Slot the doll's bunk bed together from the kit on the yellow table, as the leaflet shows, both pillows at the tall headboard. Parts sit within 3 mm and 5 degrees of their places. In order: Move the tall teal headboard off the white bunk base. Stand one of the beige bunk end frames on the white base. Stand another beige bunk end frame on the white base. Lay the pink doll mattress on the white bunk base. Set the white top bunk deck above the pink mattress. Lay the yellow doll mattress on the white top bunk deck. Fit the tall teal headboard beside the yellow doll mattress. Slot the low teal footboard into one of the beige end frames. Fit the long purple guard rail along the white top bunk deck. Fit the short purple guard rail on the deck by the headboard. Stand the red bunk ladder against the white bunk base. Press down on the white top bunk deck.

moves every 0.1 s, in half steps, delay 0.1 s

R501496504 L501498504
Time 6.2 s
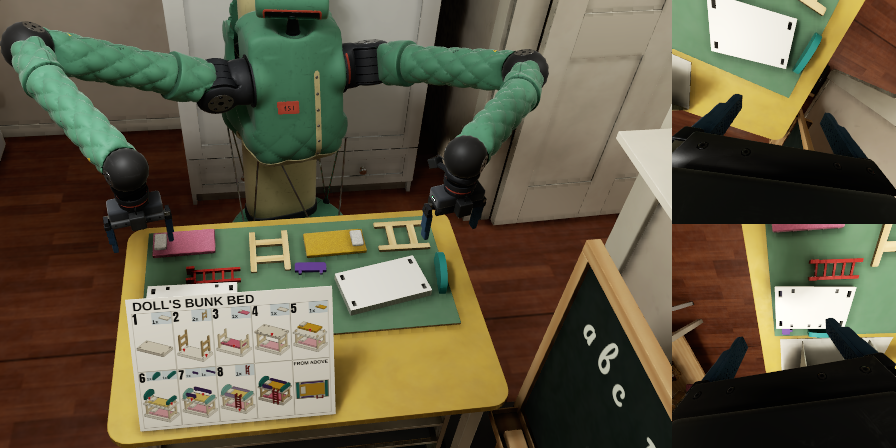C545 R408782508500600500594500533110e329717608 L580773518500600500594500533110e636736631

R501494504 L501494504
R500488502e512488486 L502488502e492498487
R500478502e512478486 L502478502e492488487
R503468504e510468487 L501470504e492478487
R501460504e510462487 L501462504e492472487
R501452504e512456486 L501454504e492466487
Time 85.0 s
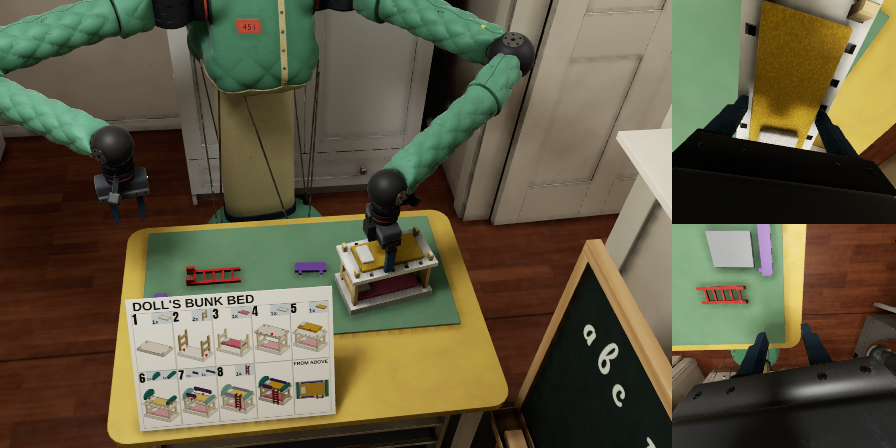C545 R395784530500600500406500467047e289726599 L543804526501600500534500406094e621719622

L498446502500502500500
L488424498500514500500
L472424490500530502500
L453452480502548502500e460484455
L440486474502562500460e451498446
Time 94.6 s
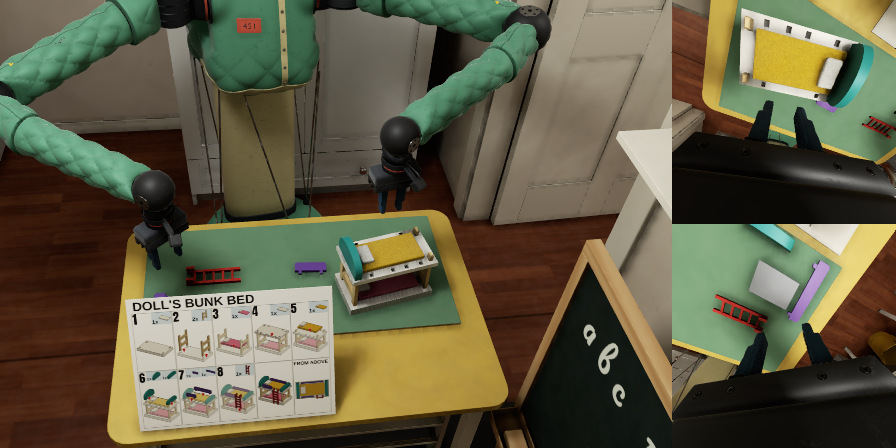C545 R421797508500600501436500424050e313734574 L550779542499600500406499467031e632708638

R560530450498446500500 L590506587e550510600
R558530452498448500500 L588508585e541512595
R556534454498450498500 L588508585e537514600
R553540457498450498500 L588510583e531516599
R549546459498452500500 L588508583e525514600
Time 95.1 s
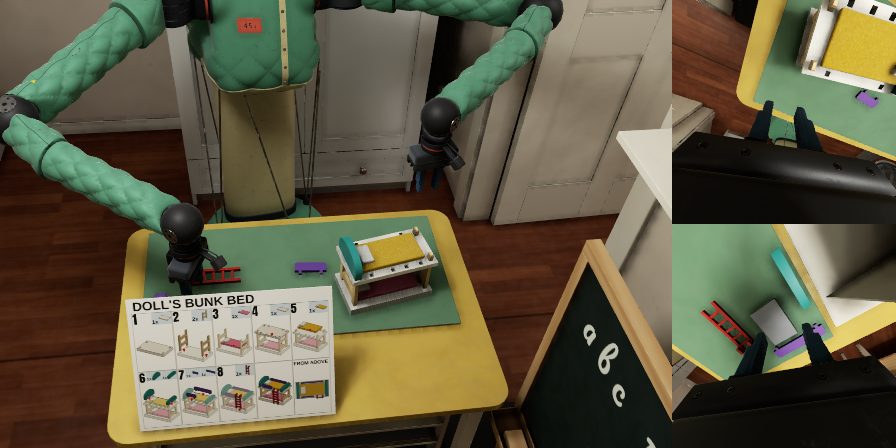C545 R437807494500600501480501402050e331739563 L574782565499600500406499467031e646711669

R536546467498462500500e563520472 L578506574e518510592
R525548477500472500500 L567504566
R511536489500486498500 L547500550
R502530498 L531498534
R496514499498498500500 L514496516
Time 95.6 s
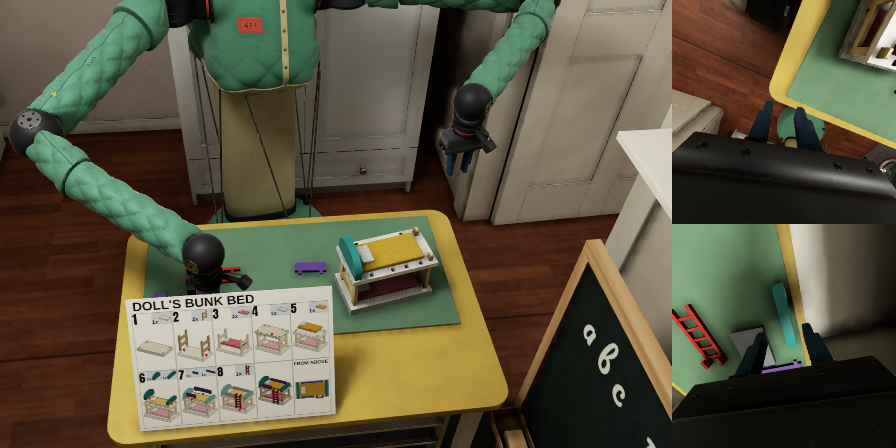C545 R446819486500600501511501401050e343744557 L594784583499600500406499467031e652714695

R498502500
hold
hold
hold
hold
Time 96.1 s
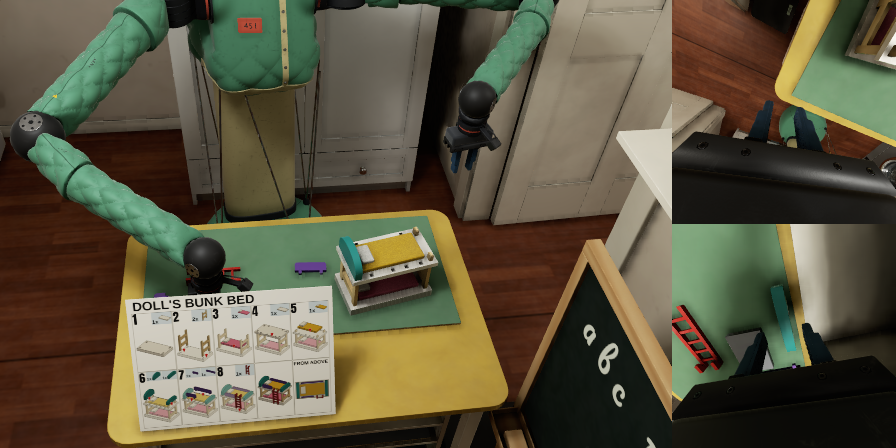C545 R446822486500600500512500401050e343744557 L597784585499600500406499467031e652714698

hold
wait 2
R494498501 L494496501
R492498501 L492496499
R494498501
hold
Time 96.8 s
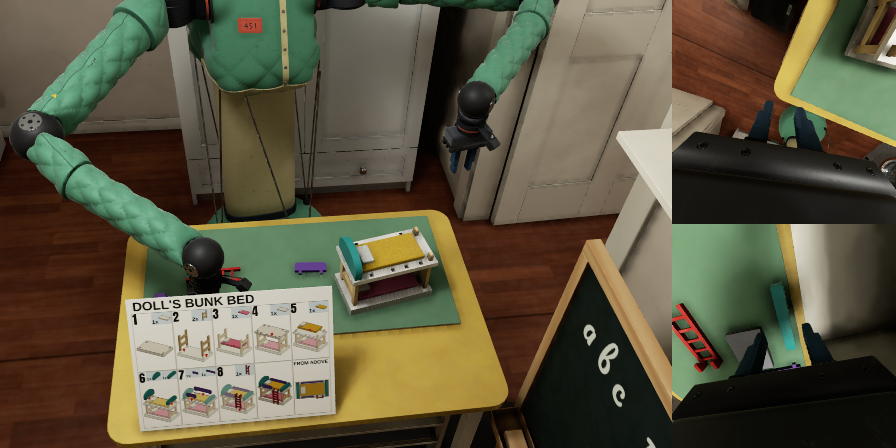C545 R445822486500600500512500401050e343744557 L596784585499600500406500467031e652714698

L498496502
hold
R498510500
R500534498500502498500
R500550498
R500550500
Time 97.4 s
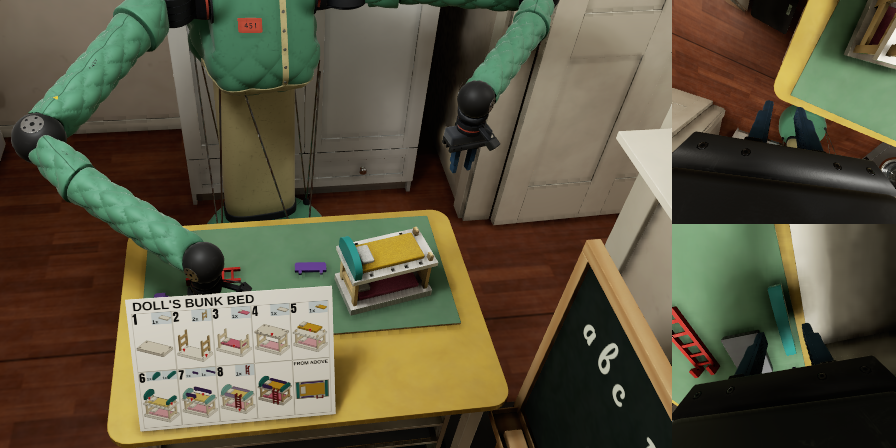C545 R446826485500600500511500401050e343746557 L596784585499600500406499467031e652714698

R500534502500500500500
R498514502
hold
R496496503500500500460
R496498503500500500460
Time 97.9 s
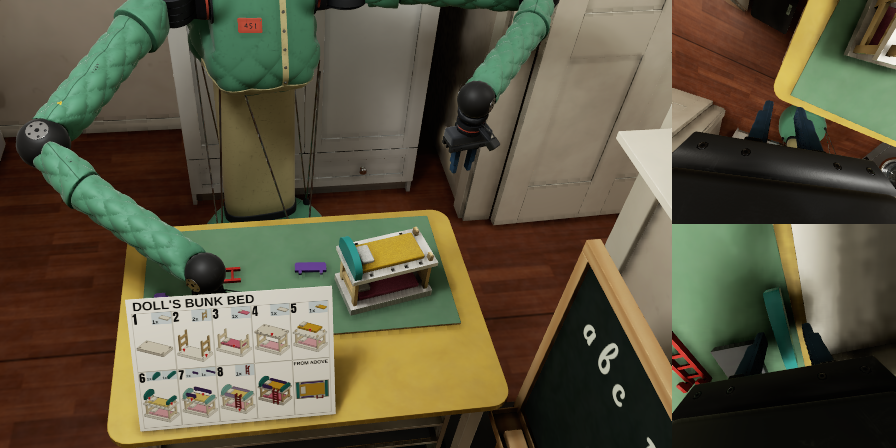C545 R446833485500600500511500401050e345749557 L596784585499600500406499467031e652714698

R498498500500500500460
R498498500500500500475
hold
hold
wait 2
R496482519
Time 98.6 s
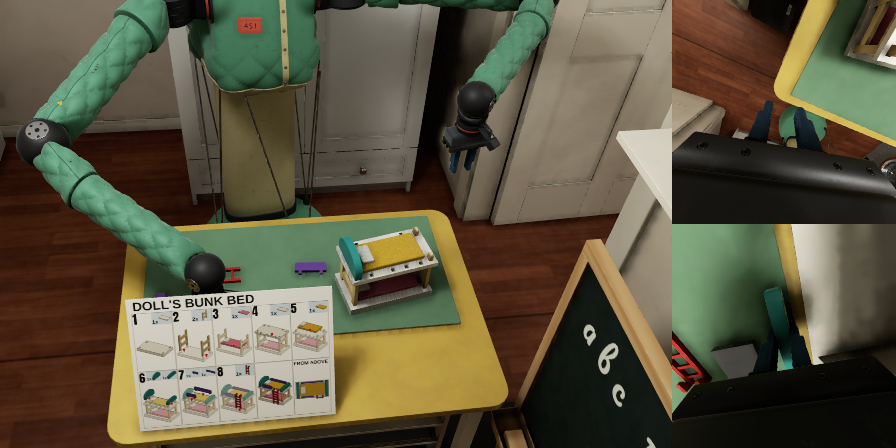C545 R446833485500600500511500401018e345749557 L596784585499600500406500467031e652714698

R495462535
R491440556
R491424566
R501406556502496500500
R516390542502492500500
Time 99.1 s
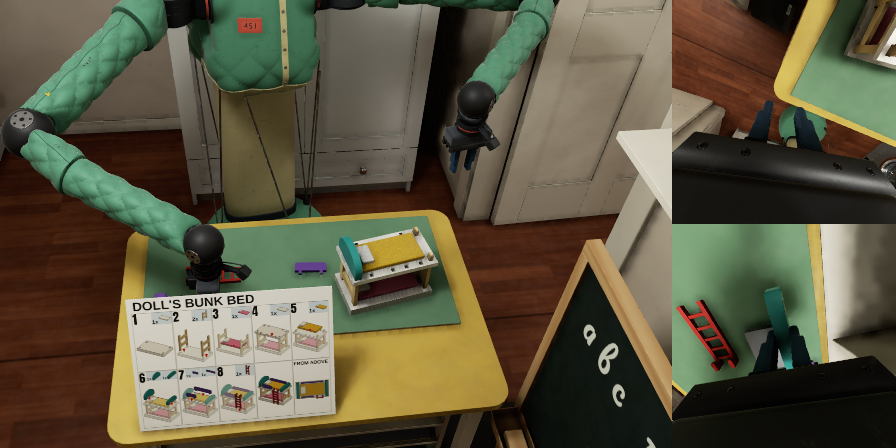C545 R445820497500600500511500401018e337745560 L596784585499600500406500467031e652714698

R539388533502482500500e520458481
R557400533502476500500e539460473
R575408534500468500500
R588418537500462500500
R594432538500460500500
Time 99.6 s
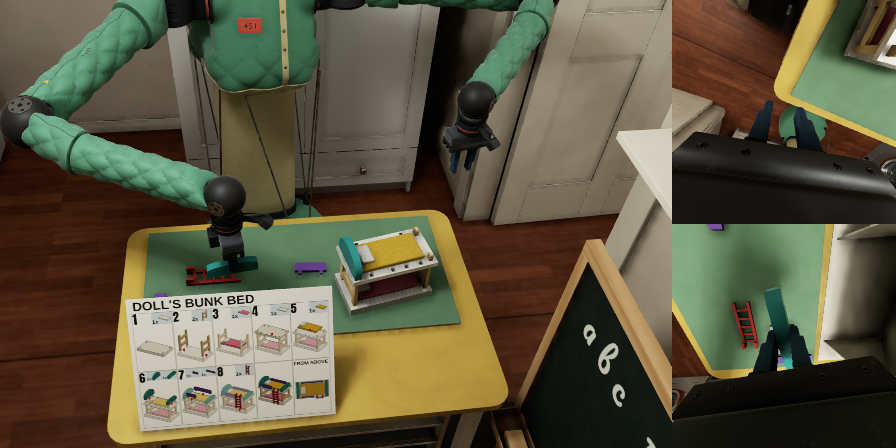C545 R459793506500600500533500405018e341734556 L596784585499600500406499467031e652714698

R602442537500458500500
R608450536500456500500
R610458536502454498500
R612466536500454498500
R611472534500454498500
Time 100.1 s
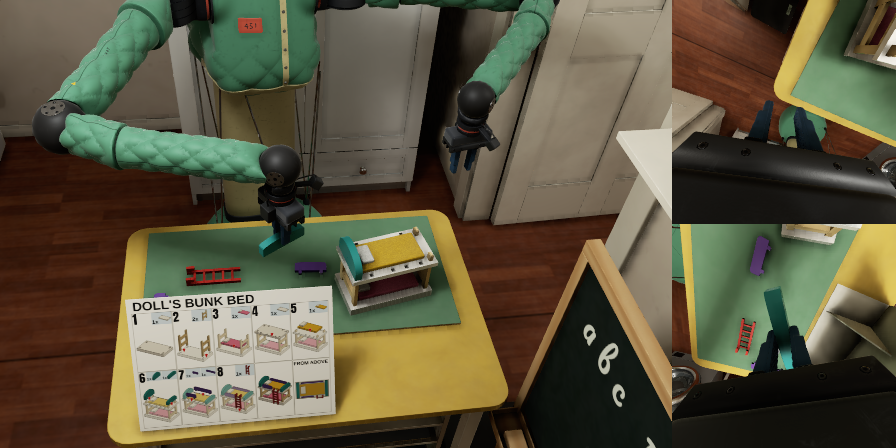C545 R488780515500600501568501426018e362729547 L596784585499600500406500467031e652714698

R613478533500452500500e618486476
R615482533500452500500e621486482 Le498498484
R617486533498452498500e621494488
R615488531500452498500e622500494
R615498531500452498500e627508499
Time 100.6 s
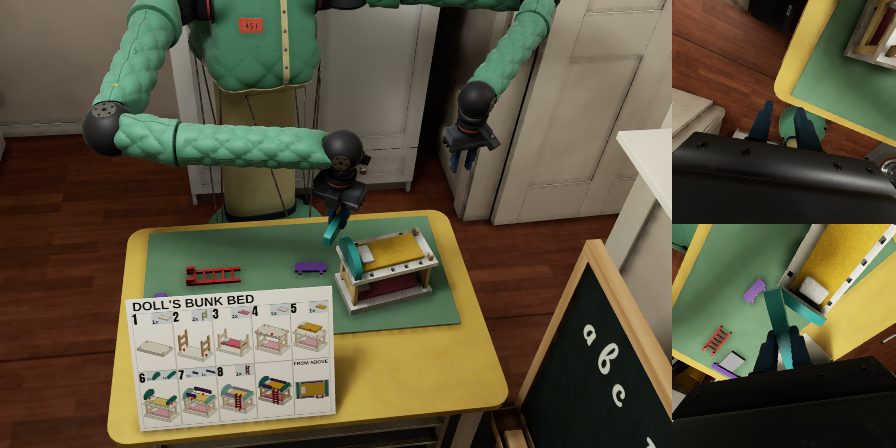C545 R520776524500600501593500463018e391725542 L596784585499600500406500467031e652714697

R613500529498454498500
R613508531498452498500
R617514531500452498500
R613524528500454498500
R607534528500456498500
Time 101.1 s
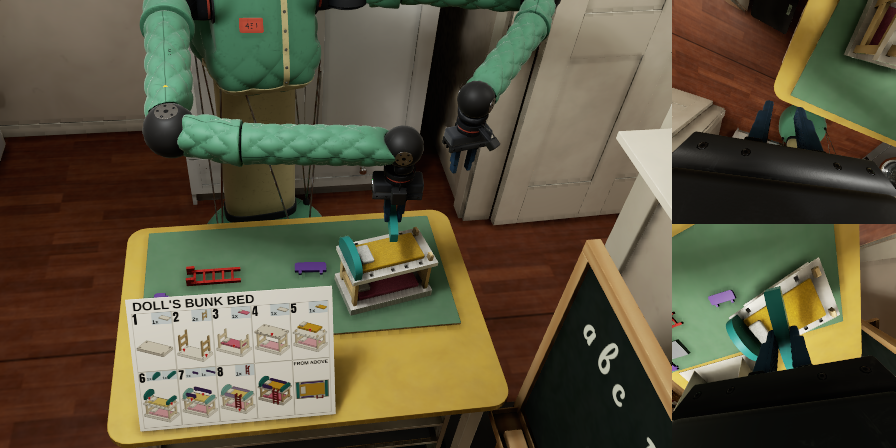C545 R552778531500600501600500507018e422725544 L596784585499600500406500467031e652714697

R588546525498462498500
R563550516498472498500
R536548509500484498500
R513538504500494500500
R500520500
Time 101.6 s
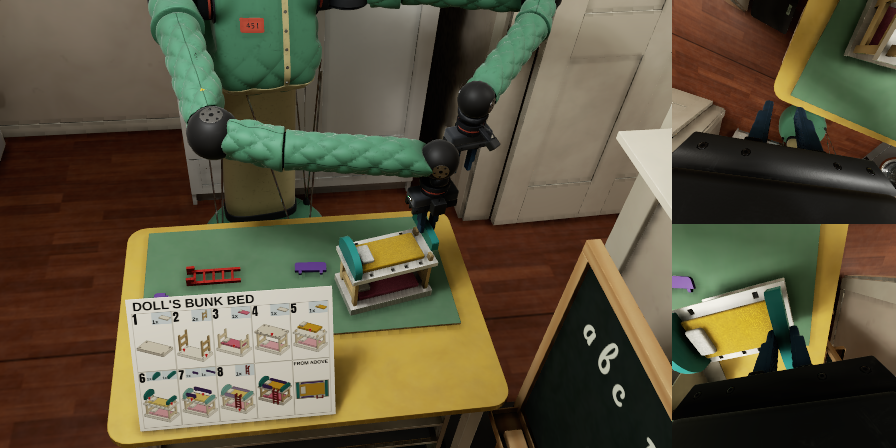C545 R571791536500600501594500533018e443731549 L596784585499600500406499467031e652714697

hold
R496496503
hold
hold
hold
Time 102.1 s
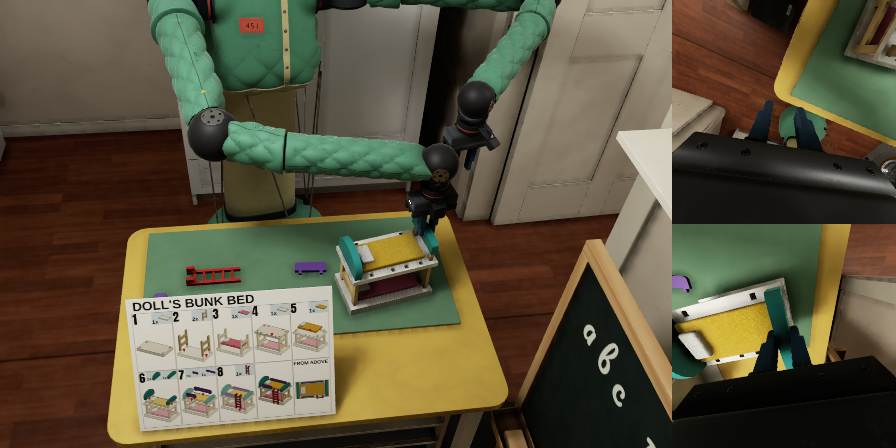C545 R571793536500600501594500533018e444732550 L596784585499600500406499467031e652714697

hold
R498498500
R496500501
R496504501498498500500
R496506501
R496506501
R496506501
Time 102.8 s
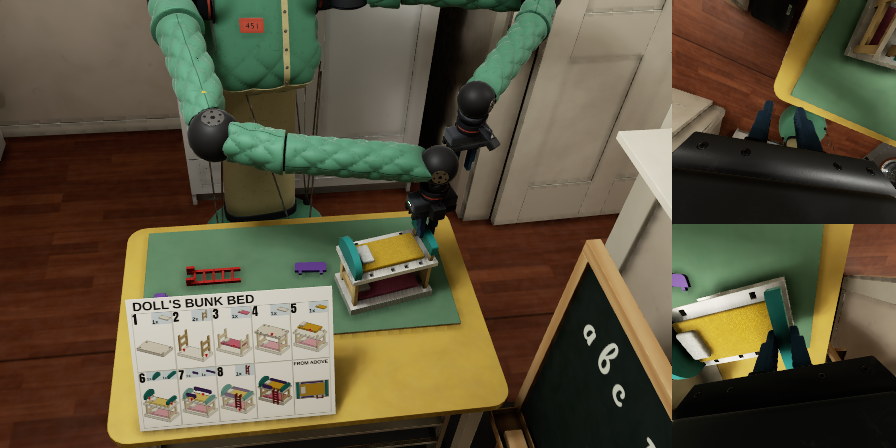C545 R571795535500600500594501534018e444733550 L596784585499600500406500467031e652714697

R496506501
R496508503
R496508503
R498508502
R498508502
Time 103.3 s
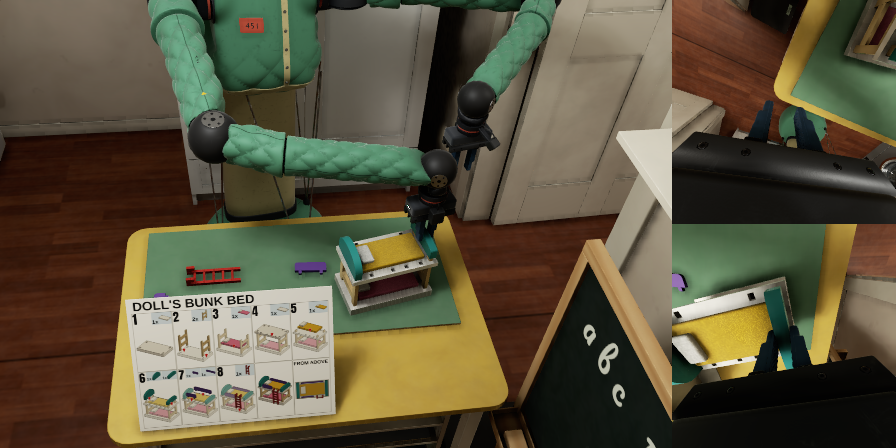C545 R570798535499600500594501534018e444734550 L596784585499600500406500467031e652714697

R496508503
R496506501
R498506500
R498506502
hold
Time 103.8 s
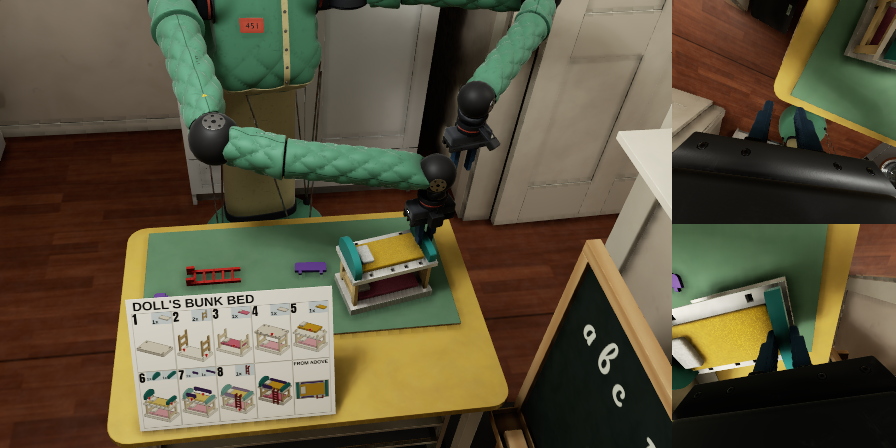C545 R570800535499600500594501534018e444735550 L596784585499600500406500467031e652714697

hold
R496498503500500500513
hold
hold
hold
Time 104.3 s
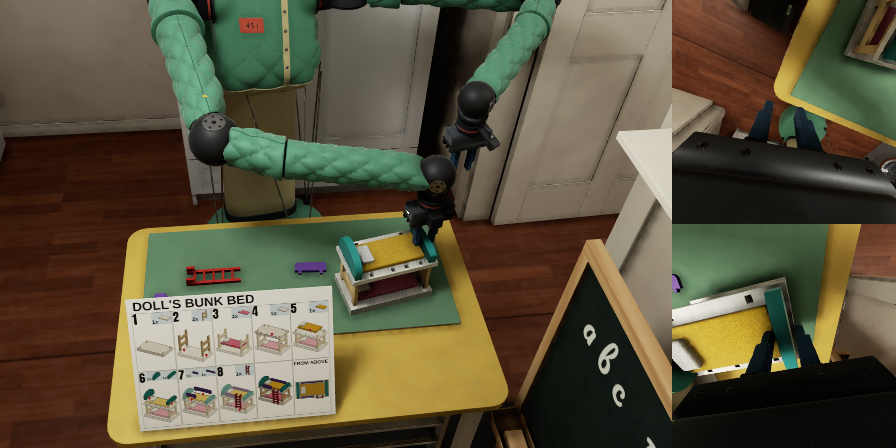C545 R570801535499600500594501534031e444736550 L596784585499600500406500467031e652714697

hold
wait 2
R498474502
R494450501
R479428497
R456424490
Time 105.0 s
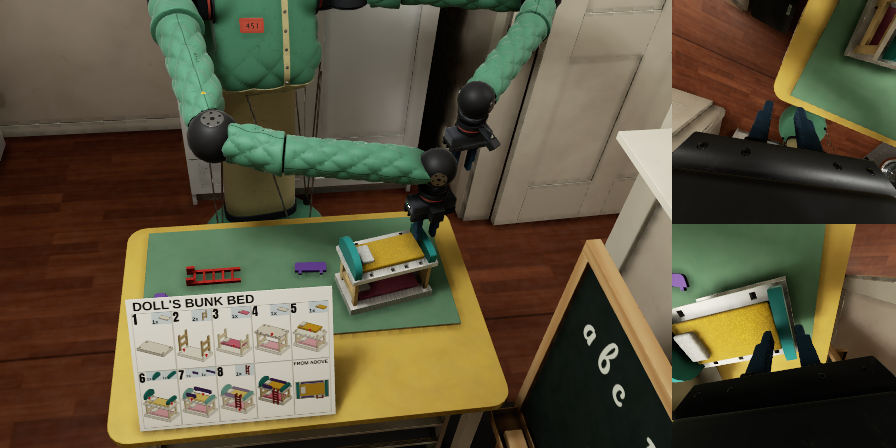C545 R570795535500600500594500534031e444733550 L596784585499600500406499467031e652714697

R422438478500502500500
R395464471500504500520
R380484465500506500500
R376492464502506500500
R378498466
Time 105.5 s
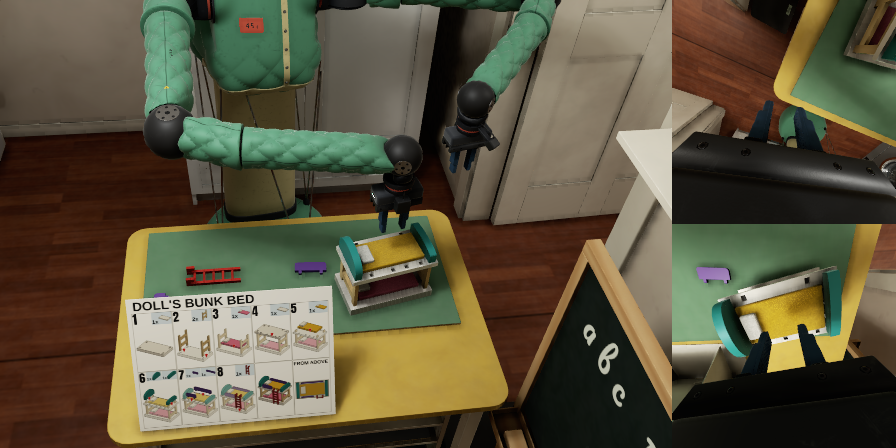C545 R546784528500600499595500531049e422727544 L596784585499600500406500467031e652714697

R378500466500504502500
R383502467500504502500
R380504465500504500500
R378506466500506500500
R376508466
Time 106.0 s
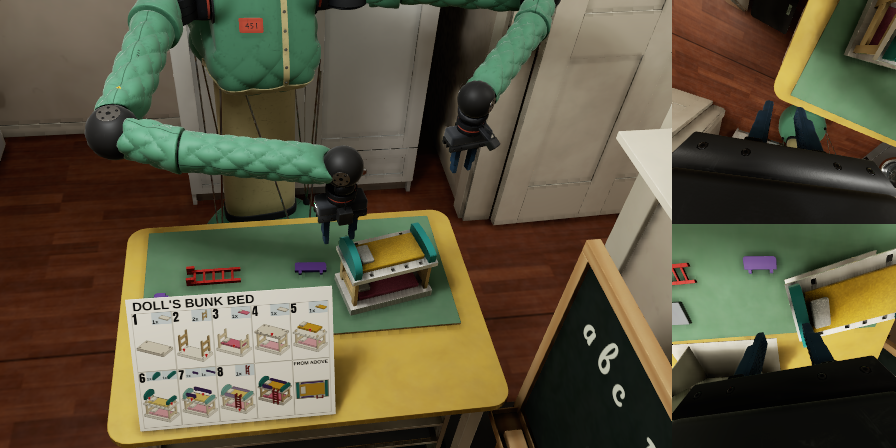C545 R514785519500600500596500527051e392727542 L596784585499600500406499467031e652714698

R379512468502504500500
R380514465502504500500
R380516465500504500500
R383516467500504502500
R383518467500506502500
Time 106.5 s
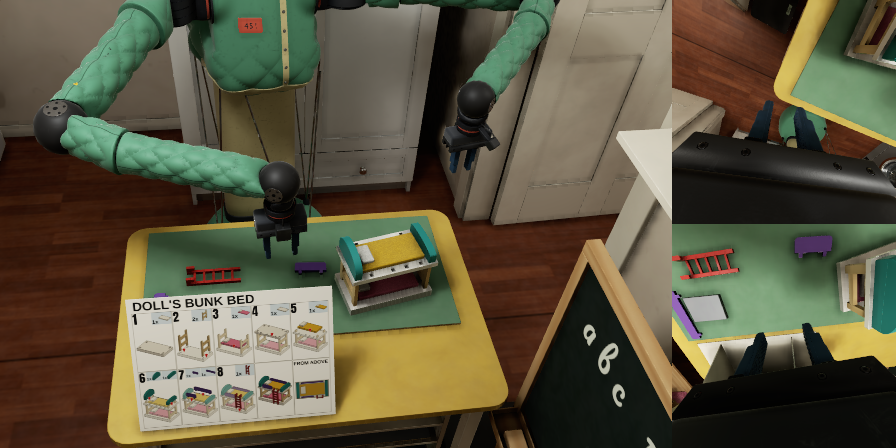C545 R482789509500600500597500524051e363729547 L596784585499600500406500467031e652714698

R383520467
R385524467500504500500
R383528467500504500500
R385532469500504500500
R387534469500504500500
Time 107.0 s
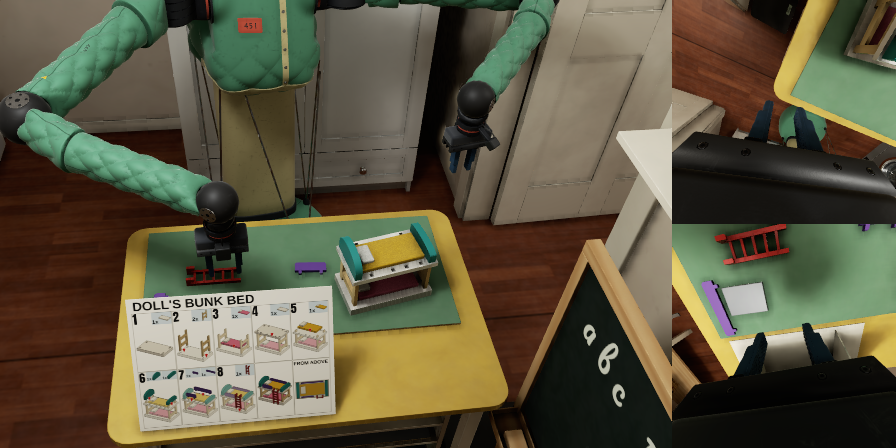C545 R450796500500600500598500520051e340731557 L596784585499600500406500467031e652714698

R389538468500504500500
R389546468500504500500e454512530
R395556469500504500500e461514527
R404564472500504500500e469518524
R423574480
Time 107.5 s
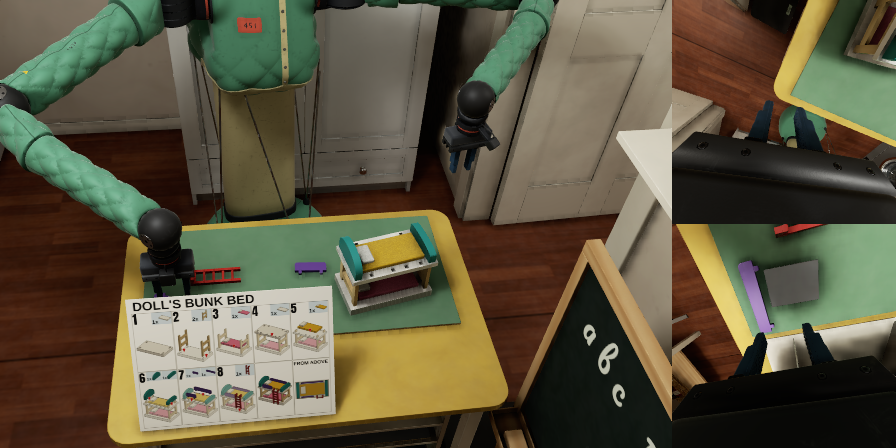C545 R422809491500600501599500516051e323734567 L596784585499600500406500467031e652714698

R448572487498502500500
R469560494
R488540498
R498520500
hold
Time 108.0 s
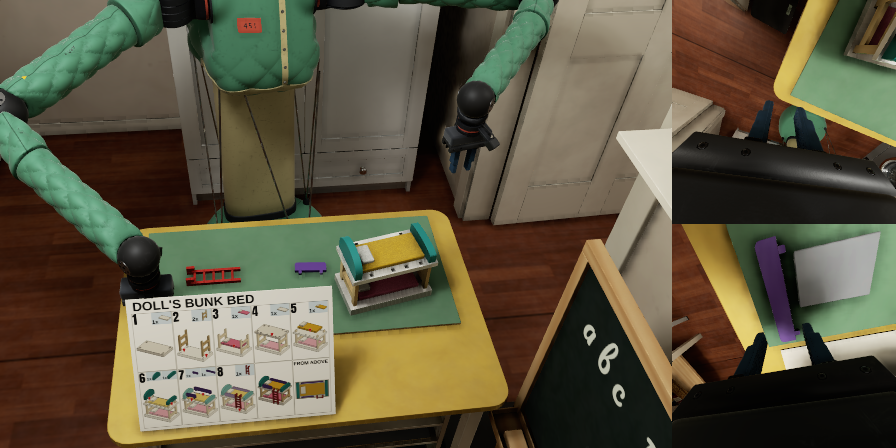C545 R411826488500600500599500515051e319739571 L596784585499600500406500467031e652714698

hold
hold
R498496502
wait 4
R502496502
hold
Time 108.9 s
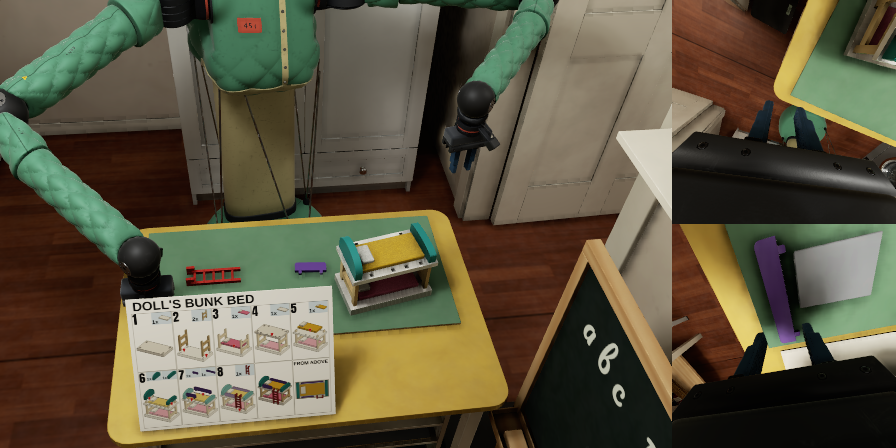C545 R412825488500600500599500515051e319740571 L596784585499600500406500467031e652714698

hold
hold
R498524500
R498548500502502500500
R498552500
